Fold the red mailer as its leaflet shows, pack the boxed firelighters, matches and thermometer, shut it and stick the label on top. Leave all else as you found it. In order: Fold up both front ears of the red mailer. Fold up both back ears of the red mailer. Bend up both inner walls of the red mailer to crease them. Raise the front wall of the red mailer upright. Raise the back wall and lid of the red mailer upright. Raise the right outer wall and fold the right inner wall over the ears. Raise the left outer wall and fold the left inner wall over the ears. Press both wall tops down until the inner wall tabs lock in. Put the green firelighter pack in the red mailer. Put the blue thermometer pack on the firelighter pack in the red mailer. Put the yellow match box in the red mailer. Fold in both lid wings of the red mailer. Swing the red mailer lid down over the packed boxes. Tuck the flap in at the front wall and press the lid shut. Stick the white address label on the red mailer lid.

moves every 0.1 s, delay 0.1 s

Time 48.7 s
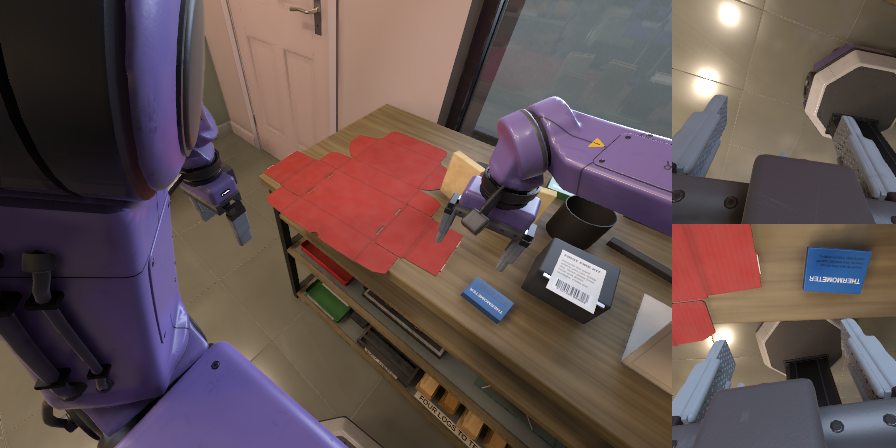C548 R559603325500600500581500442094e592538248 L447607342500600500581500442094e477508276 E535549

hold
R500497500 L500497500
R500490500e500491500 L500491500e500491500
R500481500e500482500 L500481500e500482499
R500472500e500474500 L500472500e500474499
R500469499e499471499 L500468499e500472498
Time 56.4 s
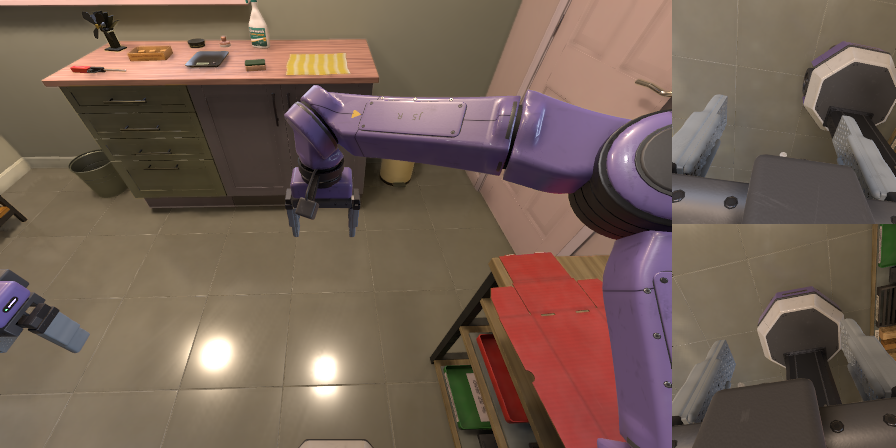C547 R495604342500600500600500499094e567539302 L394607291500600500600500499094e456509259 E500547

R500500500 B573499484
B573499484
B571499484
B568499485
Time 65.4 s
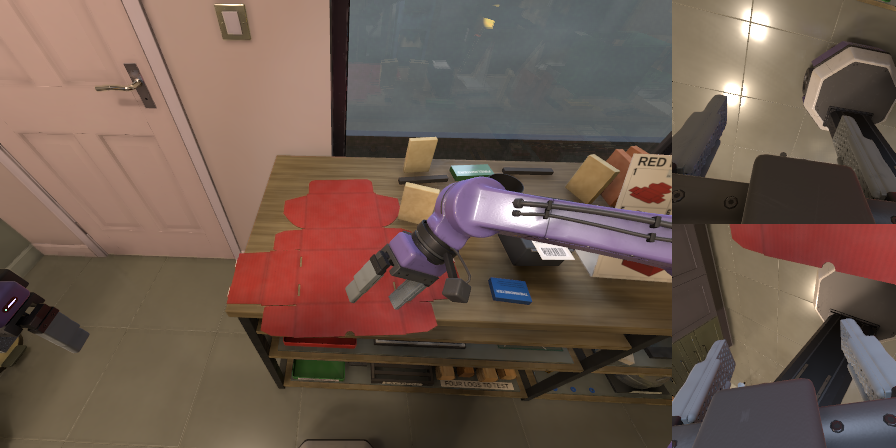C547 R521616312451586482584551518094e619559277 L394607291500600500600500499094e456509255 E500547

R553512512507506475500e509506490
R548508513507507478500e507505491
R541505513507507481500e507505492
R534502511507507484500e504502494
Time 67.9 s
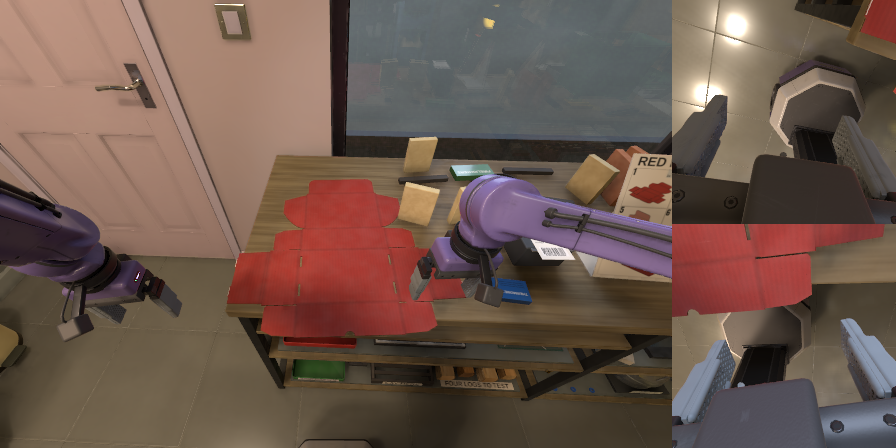C547 R549621319492600499599509509094e623562272 L421629315510599504599489510094e440510265 E500547

L610517536506490479500e458511517
L622507518501492474500e454514519
L628499492492498471500e451520522
L619495456480510473500e449528528
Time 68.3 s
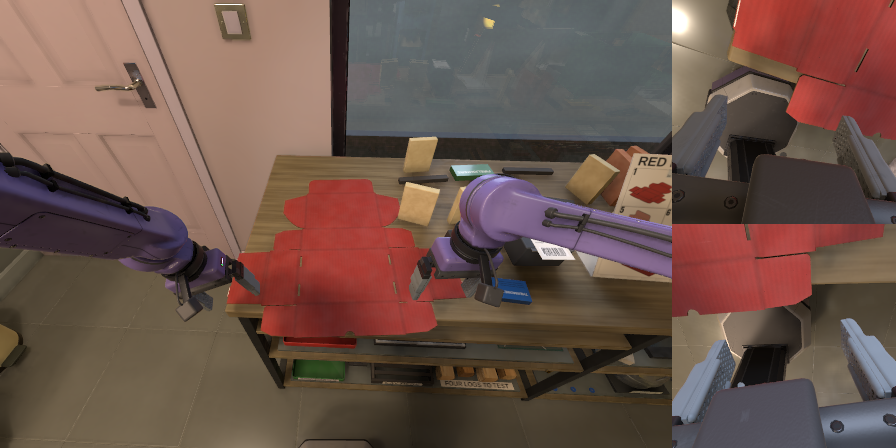C547 R549621319491600499599509509094e623562272 L459633323534594508592465519094e427514271 E500547

L596492425471524480500e448537532
L563488413470532490500e448544533
L532485424476534499500e450548529
L507484448486530506500e452549523
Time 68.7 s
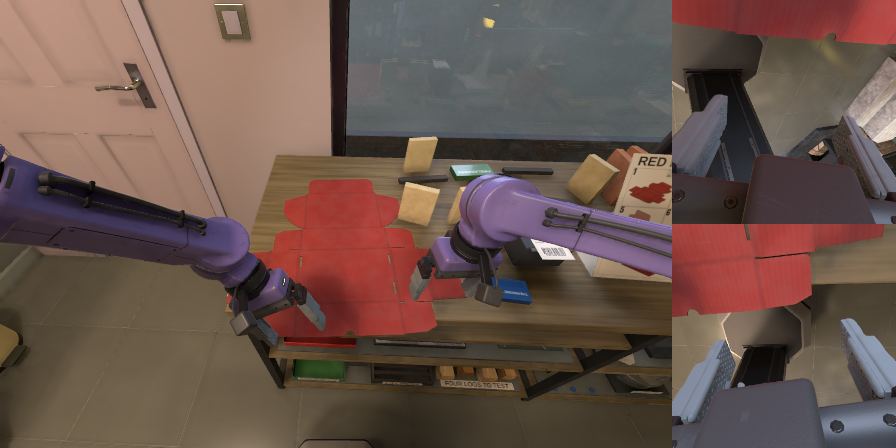C547 R549621319491600499599509509094e623562272 L485630298544583467589455505094e411526281 E500547

L491487475497524511500e456549517
L481490501507515514500e460548511
L476492521514507515500e464545506
L473493536519500514500e468539500
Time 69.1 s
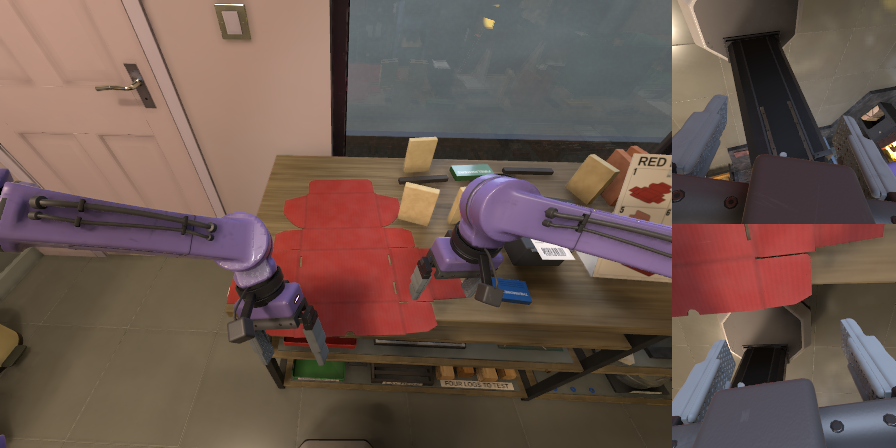C547 R549621319491600499599509509094e623562272 L481626294524589461593468485094e397542286 E500547

L472492544521494513500e473535497
L473492547521490512500e476529495
L474491544520489510500e482525495
L477491538517489508500e485520495
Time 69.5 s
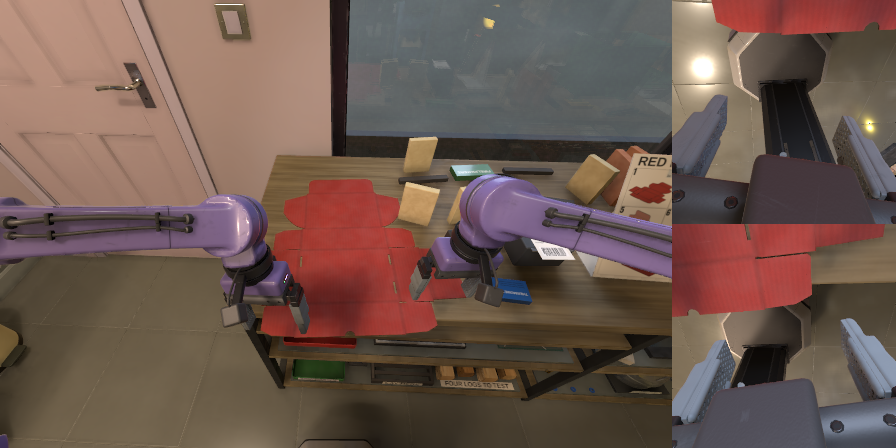C547 R549621319491600499599509509094e623562272 L472623309513598485598485488094e389552285 E500547

L482492529514491506500e489514495
L488494520509493504500e493509497
L494497510505496502500
L498498504
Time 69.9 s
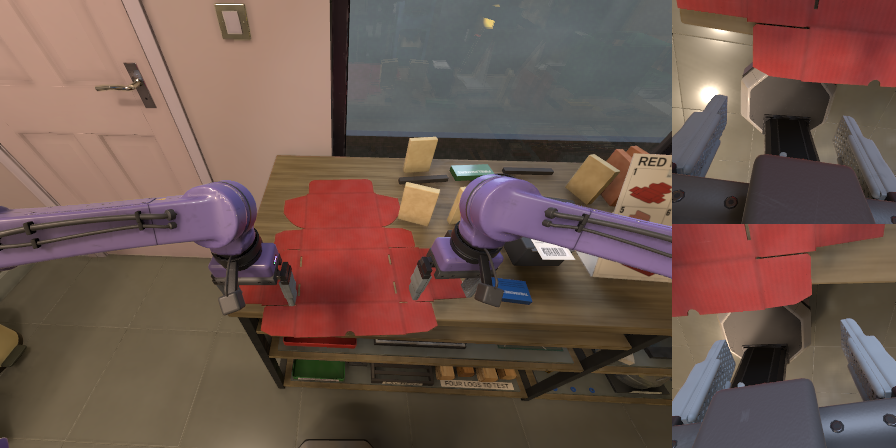C547 R549621319492600499599509509094e623562272 L467621317509600499599491495094e386556284 E500547

hold
hold
R500512506500500500486 L499512506500500500486
R500526511 L499526511
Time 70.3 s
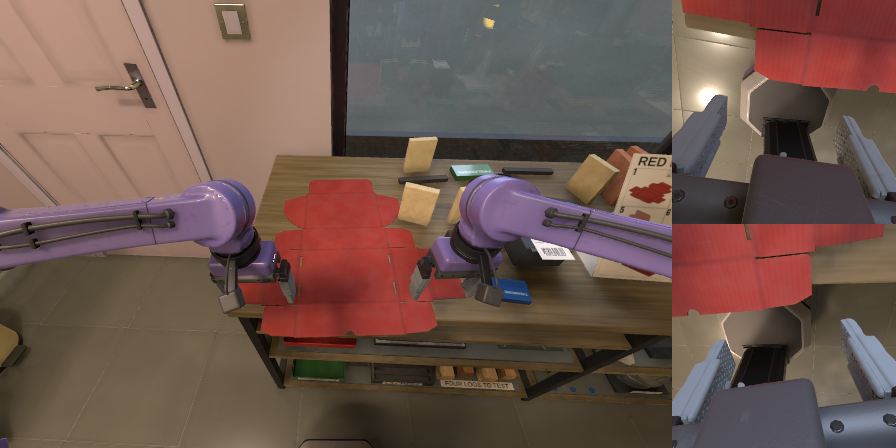C547 R549621319491600499599509509088e623562273 L467621317509600500600491495080e386556284 E500547

R500541514 L499542514500501500500
R499549514e496518512 L500549514e504522513
R500549509 L500549509e503524511
R500543504 L500542504501500500500
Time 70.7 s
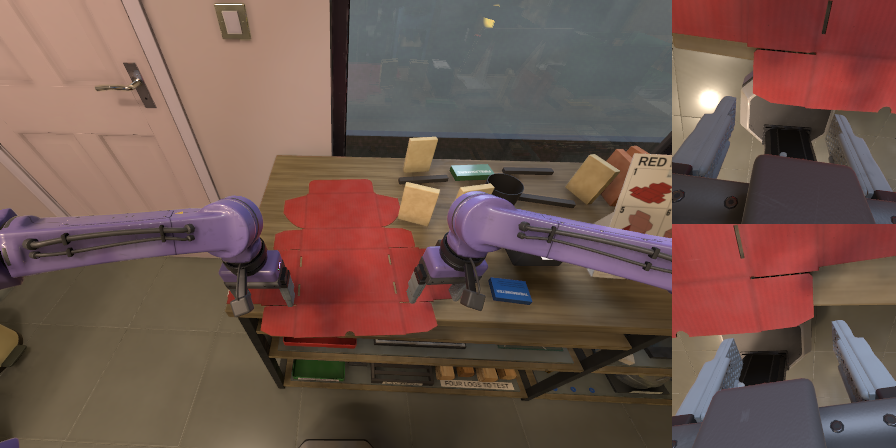C547 R549636323492600499599508509080e621567277 L467636322508600499599491495080e388563287 E500547

R500528500 L500528500
L500514499
hold
hold
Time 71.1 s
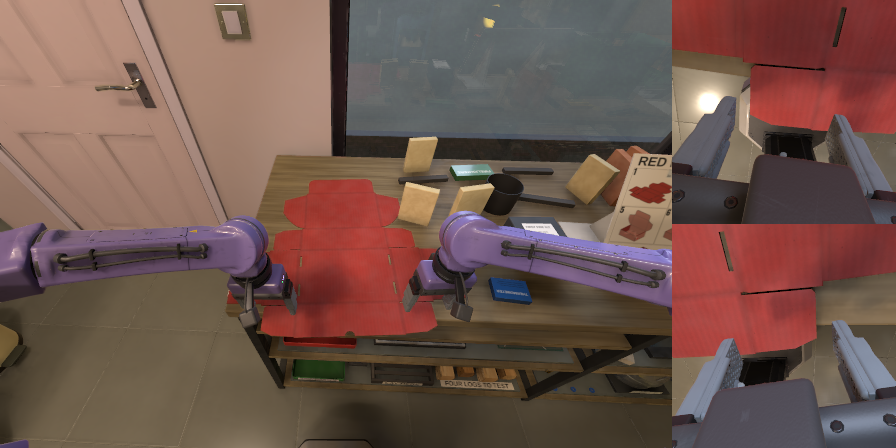C547 R549643324492600499599508509080e621569278 L467643322508600500600492495080e388566289 E500547

R500500500
hold
R499508500 L500507500
R498521499 L500521499
R498531499 L500531499
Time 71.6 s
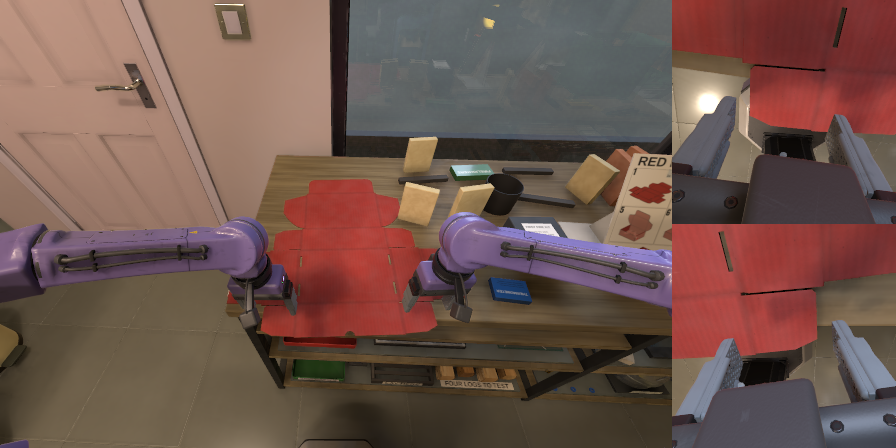C547 R548646324492600499599509509080e620570279 L467645322509600500600491495080e388567289 E500547

R498531500 L501532500e502516505
R497524500 L502524500
R496515499 L504515500
R493507499 L506507500
